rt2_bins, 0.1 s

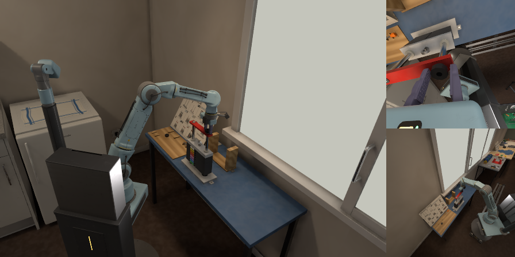R 388 -403 331, -1 0 -100, -75 -67 1, 40. Base. Camera -909 -572 1108, 85 17 -50, 22 -98 3

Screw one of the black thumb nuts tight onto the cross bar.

0 131 126 129 128 128 170 115 128 128 128
